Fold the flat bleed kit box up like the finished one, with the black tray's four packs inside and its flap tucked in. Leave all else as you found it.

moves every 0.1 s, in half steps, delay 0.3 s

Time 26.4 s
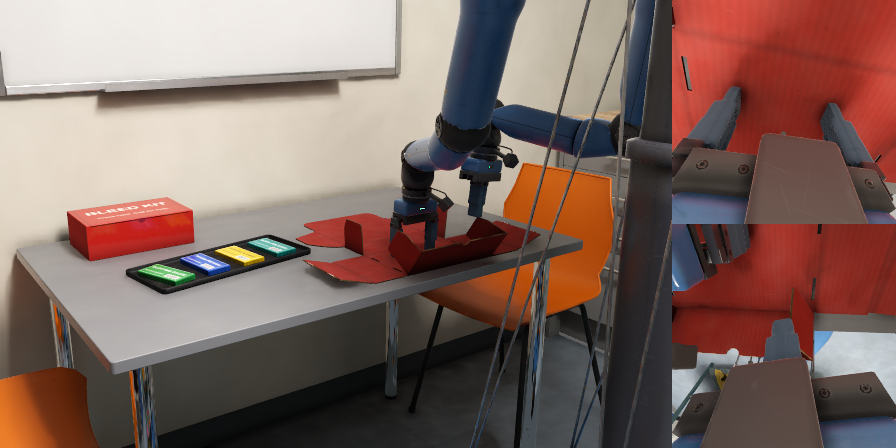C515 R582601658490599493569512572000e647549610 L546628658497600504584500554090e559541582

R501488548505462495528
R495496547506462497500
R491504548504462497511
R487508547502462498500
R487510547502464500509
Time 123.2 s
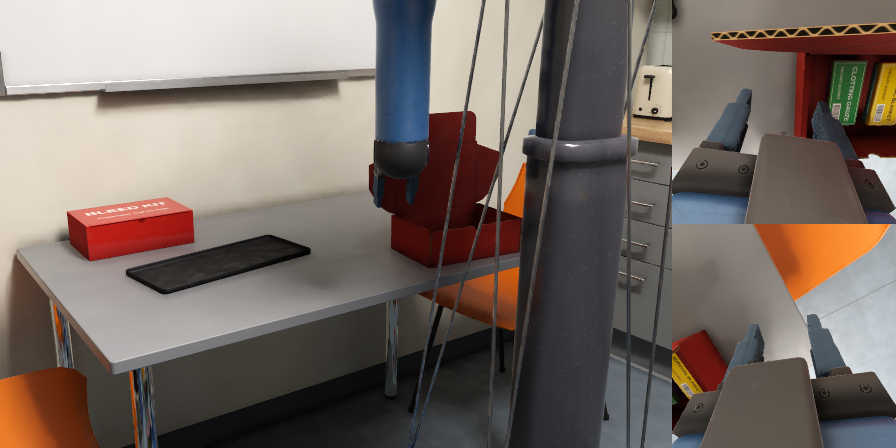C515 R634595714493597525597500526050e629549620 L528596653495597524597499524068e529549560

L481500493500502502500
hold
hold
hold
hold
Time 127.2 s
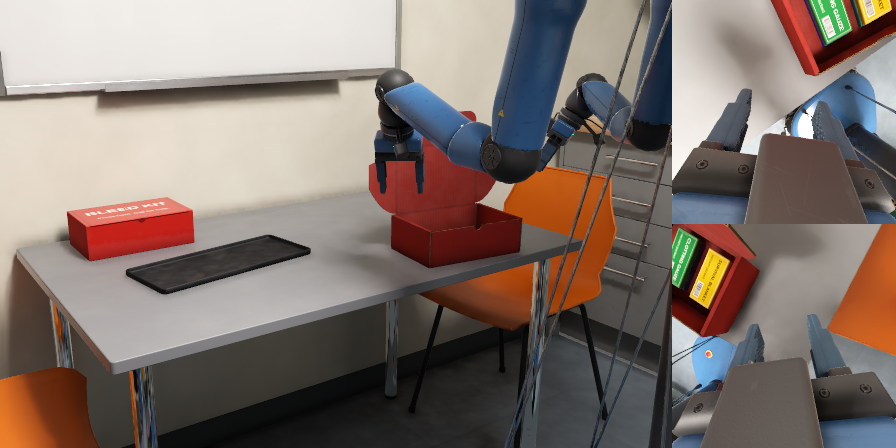C515 R628585704447585506530513594050e662548621 L535581630513594531596496472068e571547548

R487482494502468516500 L485476535504536499500
R487482494502468516500 L487476534504536497500
R487482494504468514500 L487474534504536497500
R487482494504468514500 L485474535504536499500
R489482494502468516500 L485474535504536499500
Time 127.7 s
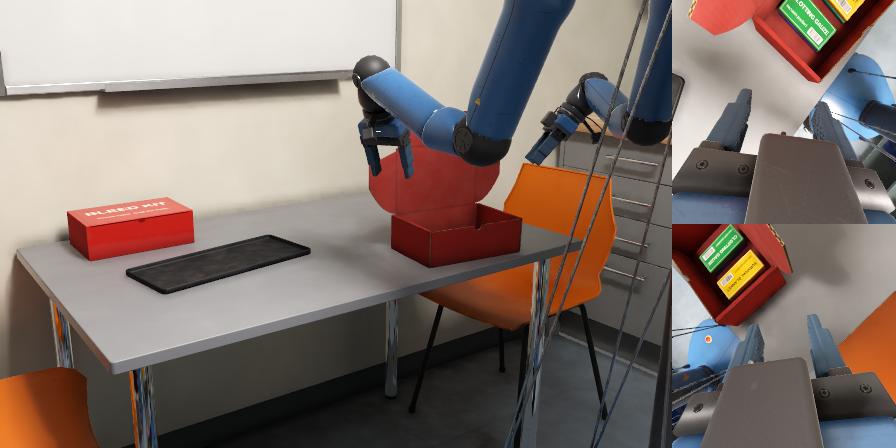C515 R624580702436576490498512599050e663546628 L532574639525593527581495442068e561542561

R489482496502468516500 L485474537504536497496
R484482500504468516500 L482476543504534497500
R477484510504468514500 L478480552504532499482
R467494533502478510500 L472492567502524500500
R456502555501488506500 L467502578502514500500
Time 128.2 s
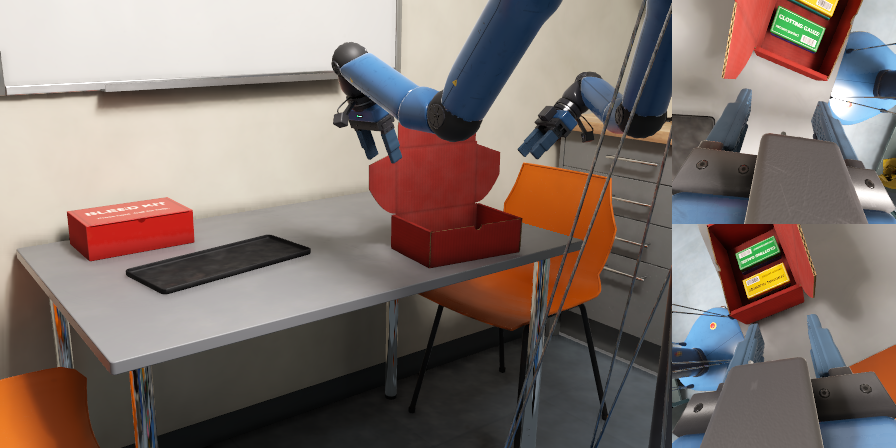C515 R620575701432567472467505594050e662543638 L527567650535591520556497417066e551532575

R467504546500494502500 L478504556
L491502522
R500498500 L500500500
L501496496500500502500
L501498496
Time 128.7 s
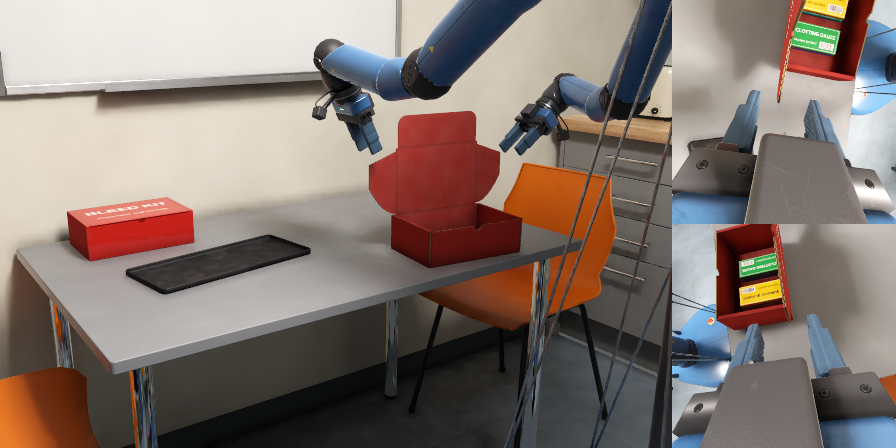C515 R612575710432564464455503589050e659536651 L521567665538591516545497411050e544517589

hold
hold
L498502502
R498500502 L498500502
hold
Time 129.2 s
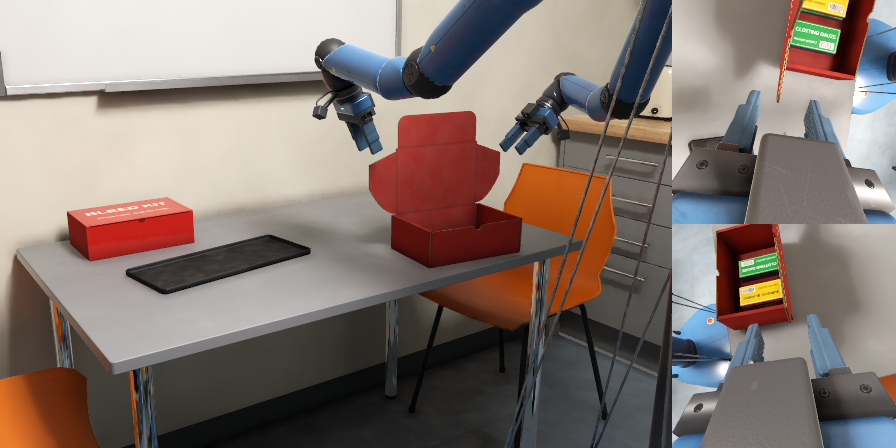C515 R612575710432564464455503589050e659536651 L521567664537591516545498411050e544517588

hold
hold
hold
R487514494500500500494 L507518503500500500493
R476526488502500500487 L515536508500500500486
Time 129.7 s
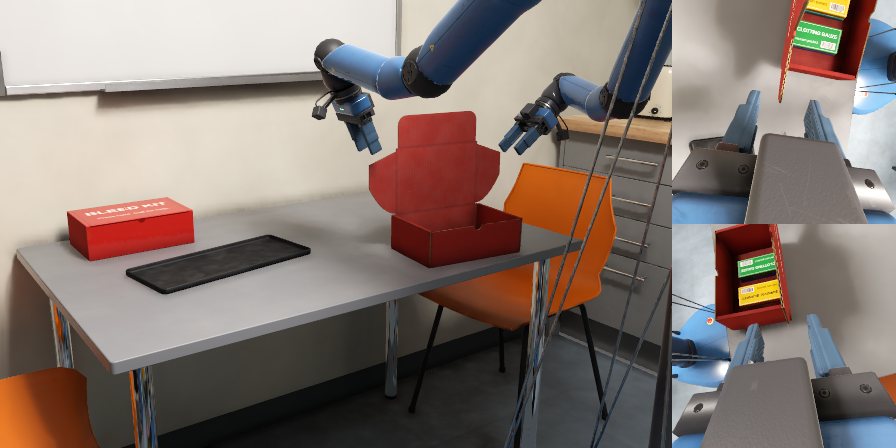C515 R612575710432564464455503589050e659535651 L521567664537591516545498411050e544517589

R469530484 L519542507
R469528484500500500480 L517538507502500500480
R469530484 L518538509
R472528486 L517536507
R485516492 L511522504
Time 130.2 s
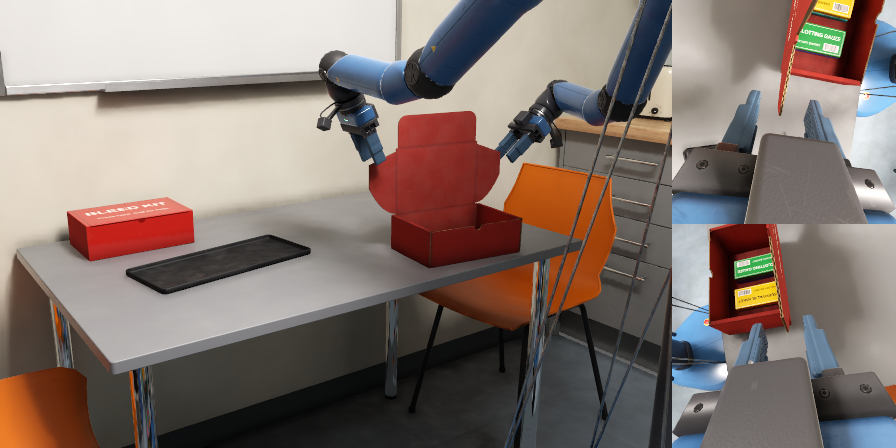C515 R606581707432565464455502589030e657537649 L524575666538591517545498411041e545518589

L502508502
R500500500
R500500500500502500470 L500498498500500500470
hold
hold
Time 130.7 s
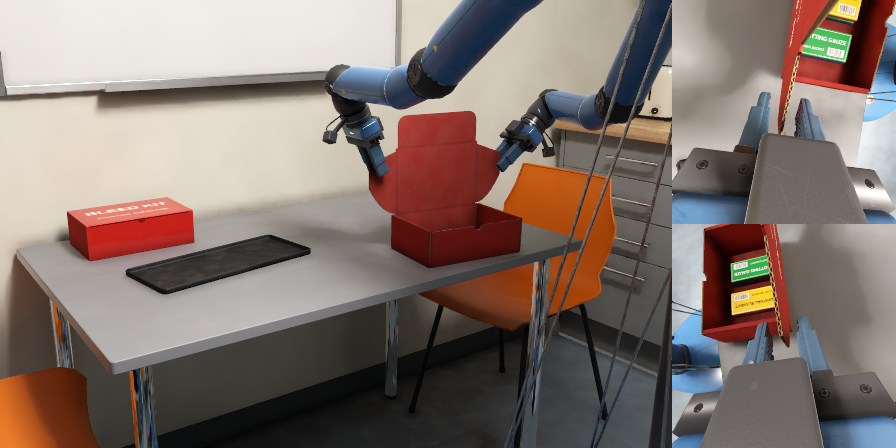C515 R602585705432564464455502589030e655537648 L526581668538591517545498411030e546517590

hold
hold
hold
hold
hold
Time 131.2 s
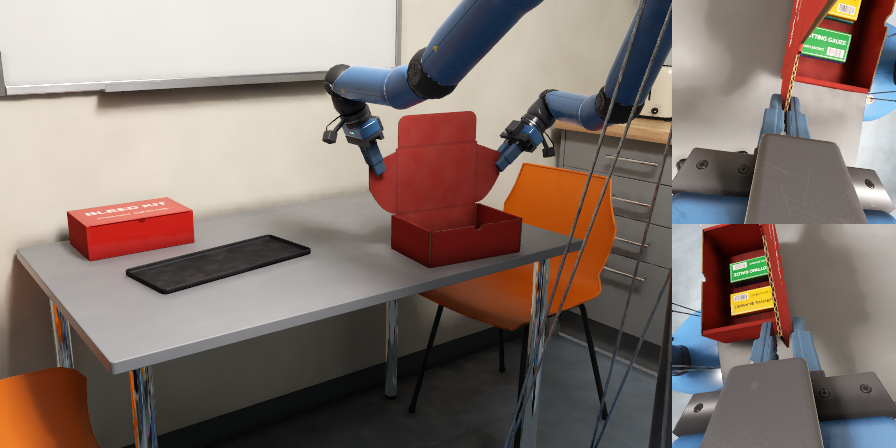C515 R602585705432564465456502590007e655537647 L526580667538591517545498411007e546518590

R502498498500502500500 L502500500500498500500
R503498491500514500500 L503500495500484500500
R504498485502530500500 L506500489500470500500
R505498479502536500500 L510500486500464502500
R505498479500536500500 L510500486498464500500
R501498480500536500500 L512500488498464500500
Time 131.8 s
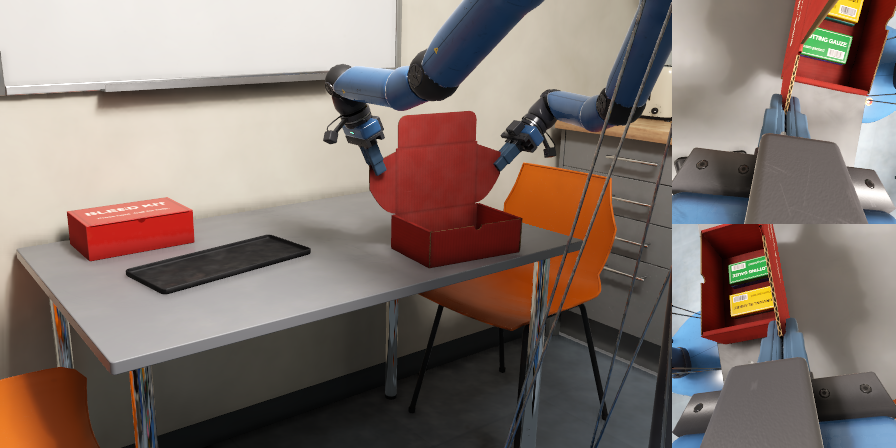C515 R602585704430565470463502593006e657541640 L527580667536591520552498415006e548523586

R499500482500536500500 L513500492500462500500
R497500482500536500500 L513500492500462500500
R497500480500538500500 L515500492500464500500
R497498478502536500500 L515500494500464500500
R495498479502536500500 L515500494500464500500
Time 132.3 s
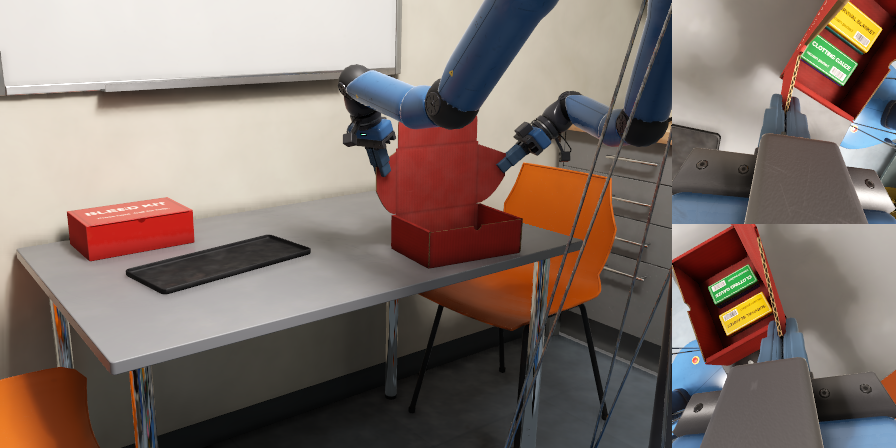C515 R604585699424565497497502600006e660548620 L529580664526592530578498438006e556533576

R491500481500536500500 L517500495500464500500
R491500483500536500500 L518500497498462500500
R491500483500536500500 L518500497500462500500
R489500483500536500500 L518500499500464500500
R487502484500538500500 L516500500500464500500
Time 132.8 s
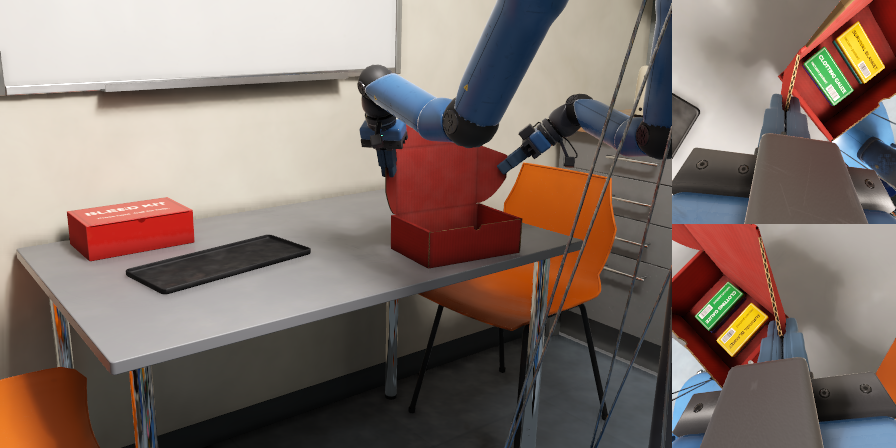C515 R603585694428566523532501595006e664549601 L533580661514592537595499468006e563538570

R487502484502538500500 L516500502500464500500
R487502484502536500500 L516502502500464500500
R488504486502536500500 L518502501500464500500
R486504486502536500500 L518502501502464502500
R485506484504536501500 L518504499505466503500
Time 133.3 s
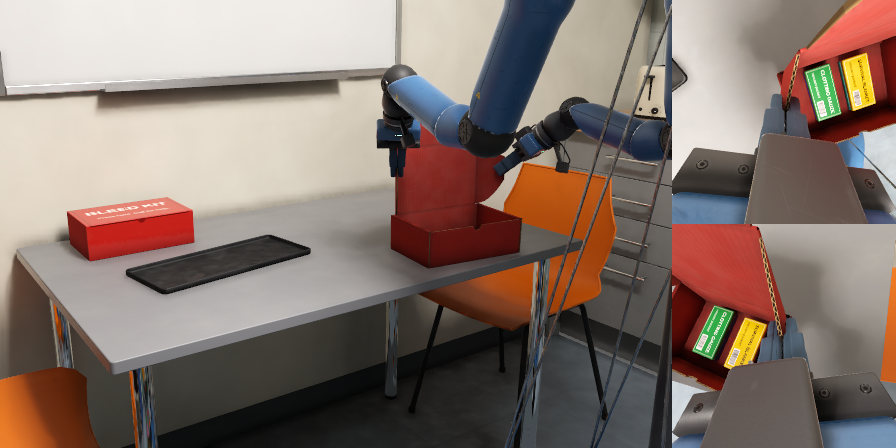C515 R601585690441565547563501578006e670548589 L537580661499592539600499504006e568541566

R487508484507534505500 L518504499509466503500
R487510484509534507500 L520506497510466502500
R489512483513532508500 L519508495515468504500
R491516483516528510500 L519510491519472505500
R497520482520520511500 L518516485524480509500
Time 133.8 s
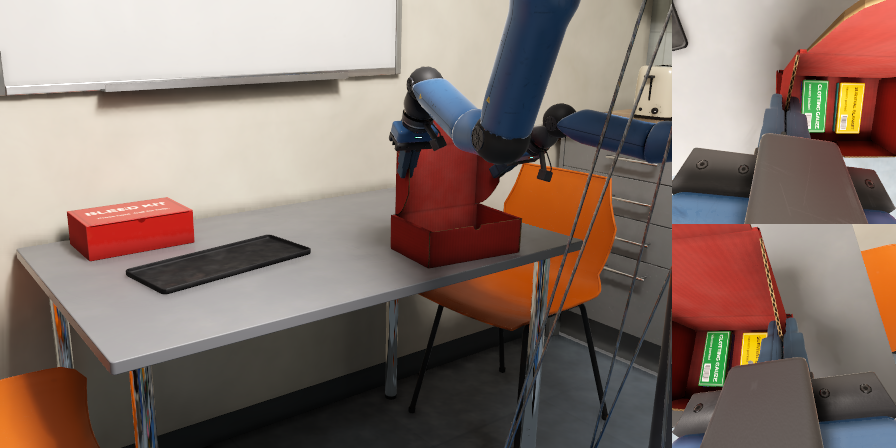C515 R598585685459561568585500552006e678547589 L542581660484590541593500537006e574544561

R503524481526512514500 L517520479528490512500
R505528481531504516500 L515524477530496514500
R505530483530500514500 L513528478531500516500
R506534485530500514500 L511530478531500516500
R506534487533500515500 L509532478533500515500
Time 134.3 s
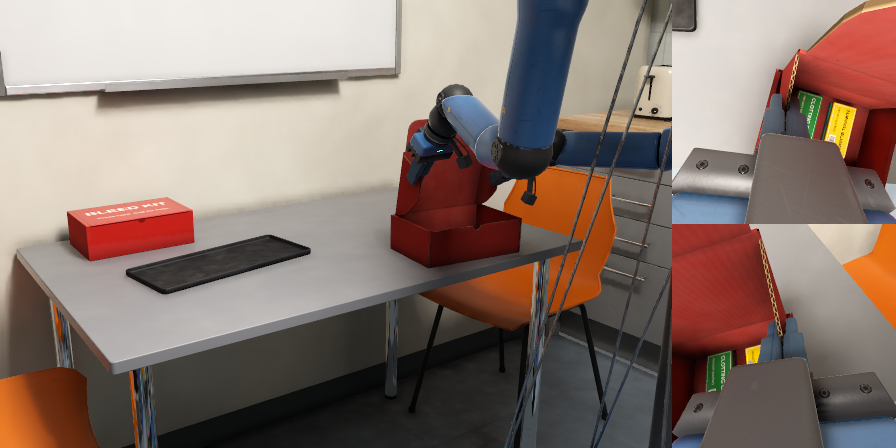C515 R597589680467540585594503535006e684546591 L546584656468577555584497554006e580548544

R506536489533500515500 L507534481533500517500
R502532490530500514500 L510530484531502516510
R501520494520498509500 L509518491517502507500
hold
R500502500 L502500500500500500500
